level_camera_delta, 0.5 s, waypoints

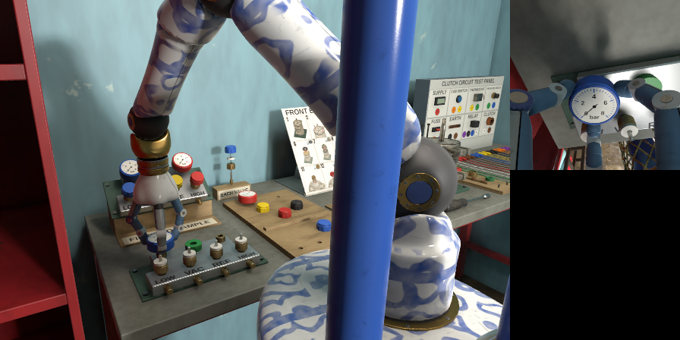R -200 356 690, 0 100 1, 98 0 -18, 49, tips 0 -33 146, 27 16 146, -29 15 146. Base. Camera 407, 0 29 96, 100 1 0

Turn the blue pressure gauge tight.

R501500500500499500510t500495500i504503501m495503500 B500500500
